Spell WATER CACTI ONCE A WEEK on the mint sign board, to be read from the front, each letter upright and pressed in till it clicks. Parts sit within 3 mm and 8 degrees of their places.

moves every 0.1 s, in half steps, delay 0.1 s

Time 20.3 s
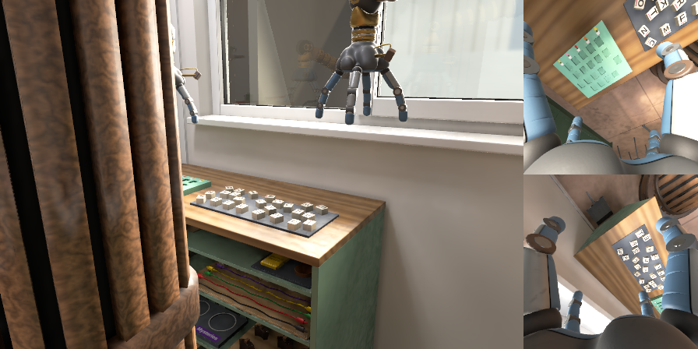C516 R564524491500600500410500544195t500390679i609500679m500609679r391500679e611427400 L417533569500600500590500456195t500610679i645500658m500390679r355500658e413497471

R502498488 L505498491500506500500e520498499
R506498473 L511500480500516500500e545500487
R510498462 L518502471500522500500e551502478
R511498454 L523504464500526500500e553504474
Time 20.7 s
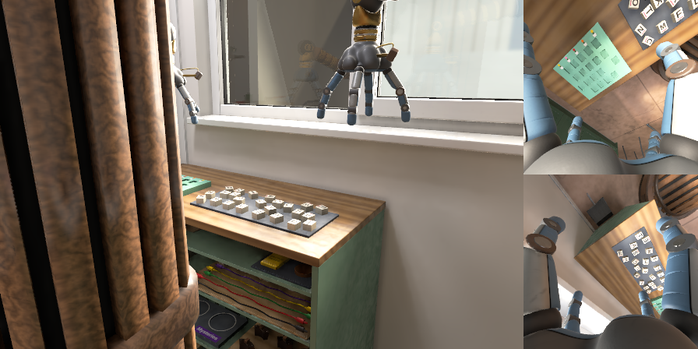C516 R565524487500600500410500544195t500390679i609500679m500609679r391500679e612426398 L419533567500600500586500449195t500610679i646500657m500390679r354500657e418498469

R514498447 L524504460500530500500e554504468
R514500443 L526506456500534502500e551504466
R513500441 L528506455500534502500e547502464
R515498437 L531508453498538500500e545504463
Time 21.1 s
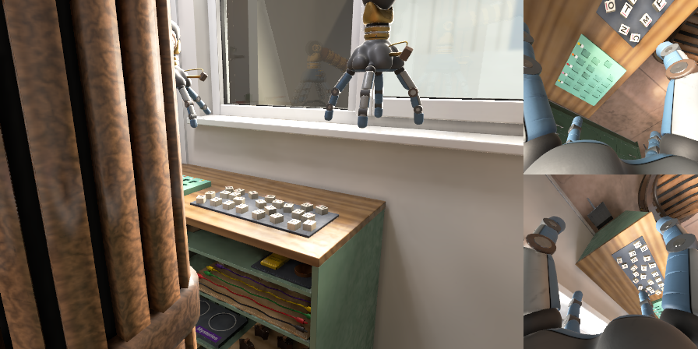C516 R569524475500600500410500544195t500390679i609500679m500609679r391500679e615425387 L425535558500600501571500429195t500610679i646500657m500390679r354500657e429500461

R517498429 L534508446498544500500e544504457
R519500424 L536508442498546500500e541504451
R521498422 L537506440498546500500e537504450
R520498416 L539508439498548502500e532504447
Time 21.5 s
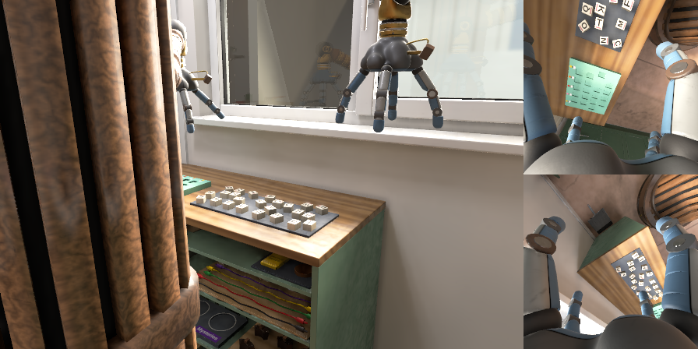C516 R574524460500600501410500544195t500390679i609500679m500609679r391500679e618424372 L433536546501600501543500410195t500610679i646500657m500390679r354500657e437501449

R520498416 L539510437498550502500e528504445
R522498416 L541510435498552500500e524504444
R521498414 L541510435498554500500e518506443
R521498414 L543508435498554500500e512504444
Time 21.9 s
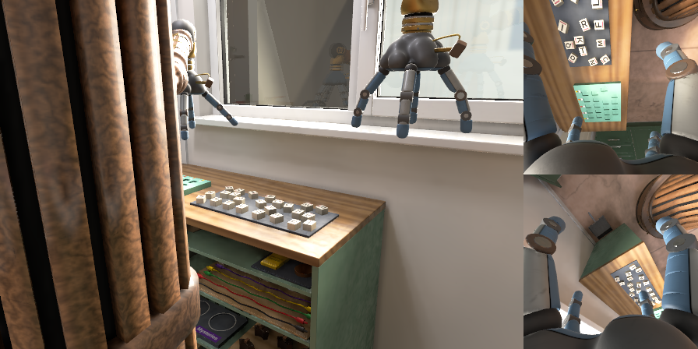C516 R579524441500600501410500544195t500390679i609500679m500609679r391500679e619420353 L442538532500600501504501400195t500610679i646500657m500390679r354500657e442504435

R520498422 L543508435498552500500e508504446
R516498431 L541510437498550500500e504504447
R513498439 L541510437498550498500e500504449
R511498452 L541510437498552498500e494504450
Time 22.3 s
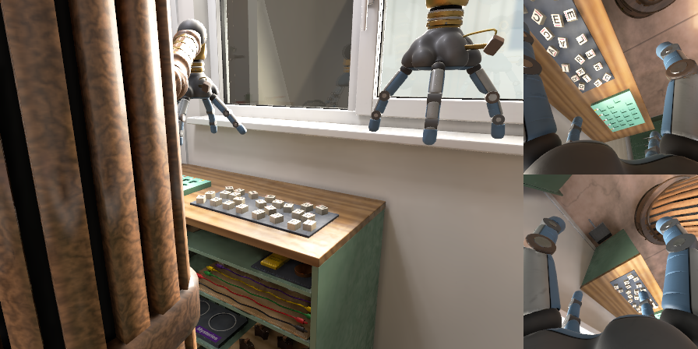C516 R584524424500600500410500544195t500390679i609500679m500609679r391500679e617416334 L452541518500600501463501407195t500610679i646500657m500390679r354500657e441506421

R507498467 L541510437498552500500e493504453
R505498477 L543508435496552501500e506496448
R502498486 L544508433496552501500e527486439
L545508435498552500500e538480433
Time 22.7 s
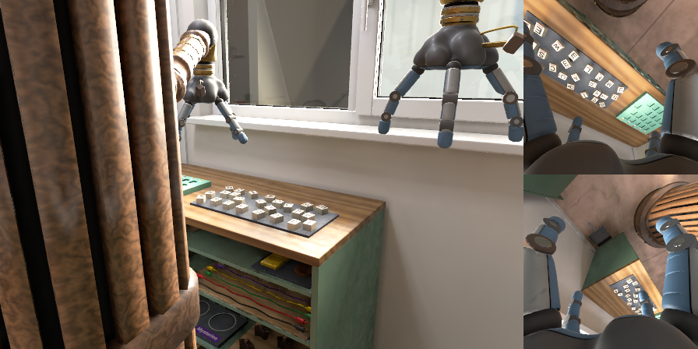C516 R586524417500600500410500544195t500390679i609500679m500609679r391500679e615413325 L462543504500600501429501430195t500610679i646500657m500390679r354500657e439507409

L535508448498540500500e536480446
R496498501 L521504464498526500500e529482465
L507502483500512500500e518488483
hold
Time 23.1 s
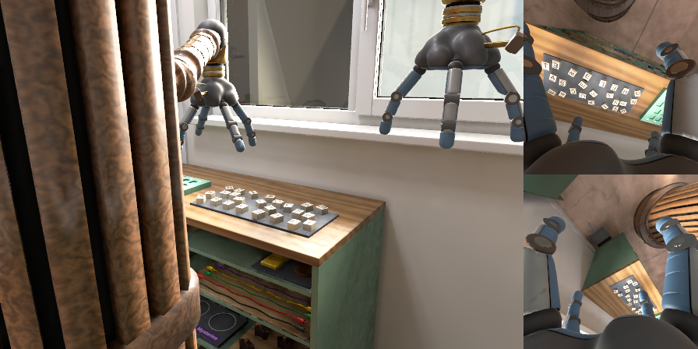C516 R586524416500600500410500544195t500390679i609500679m500609679r391500679e614413325 L469544494500600500413501452195t500610679i646500657m500390679r354500657e446503396

L496498501498500500500
hold
L498500498500500500500
hold
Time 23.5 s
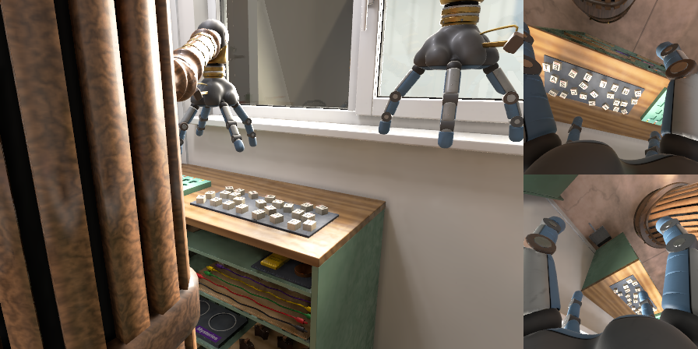C516 R586524417500600500410500544195t500390679i609500679m500609679r391500679e615413325 L469544494500600500412500452195t500610679i646500657m500390679r354500657e446502396

hold
L496498499
hold
R496498499 L494498499
R494496499 L494498499
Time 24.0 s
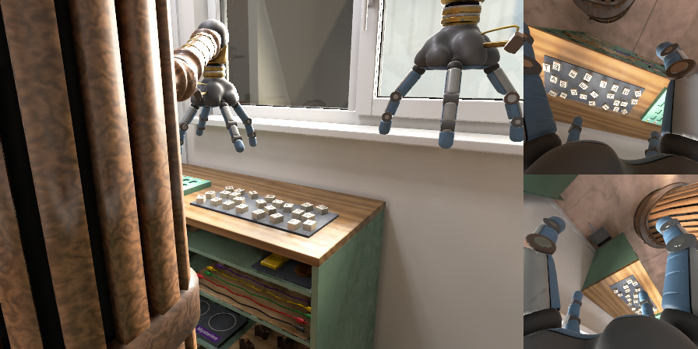C516 R586524417500600500410500544195t500390679i609500679m500609679r391500679e615413325 L469544494500600500412500452195t500610679i646500657m500390679r354500657e446502396

hold
hold
hold
B501502497
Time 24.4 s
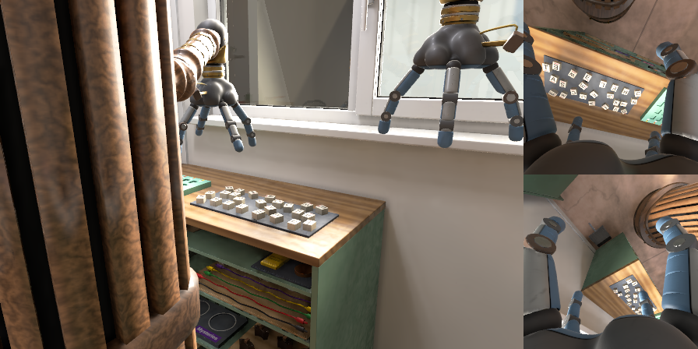C516 R585523417500600500410500544195t500390679i609500679m500609679r391500679e615413325 L468544494500600500412500452195t500610679i646500657m500390679r354500657e446502396

B503511485
B506523468
B509534453
B511542443
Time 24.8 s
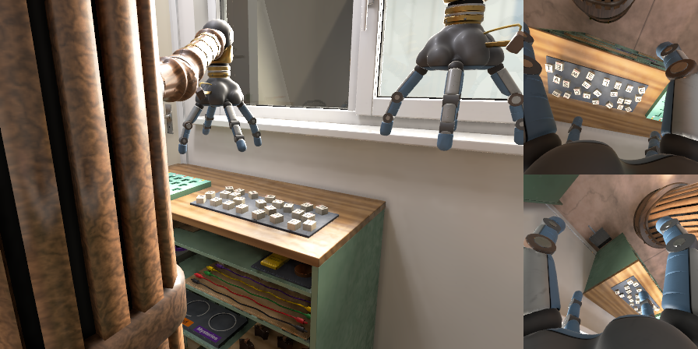C516 R584524411499600500414500550195t500390679i609500679m500609679r391500679e608413321 L472544496500600500409500458195t500610679i646500657m500390679r354500657e444502399

B513547437
B513547436
B512542441
B510535450
